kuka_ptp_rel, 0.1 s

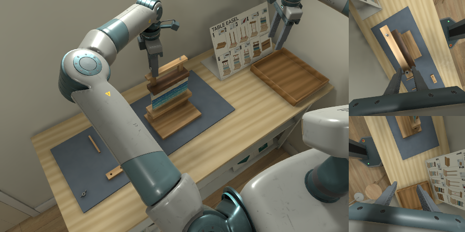R joints 104 50 -86 89 -81 105 145, 633 -365 390, 0 0 -100, 97 -25 -1, 69. L joints 115 22 -114 77 -65 82 135, 699 140 354, 1 1 -100, -100 7 -1, 35. Torso joints 772. Base. Camera 11 326 1061, 53 -21 -82, -37 -93 -1

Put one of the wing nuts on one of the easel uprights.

L: PTP_REL {A1 -0.07, A2 0.01, A3 -0.03, A4 0.03, A5 -0.06, A6 -0.08, A7 0.02}
L: GRIP(25.5)
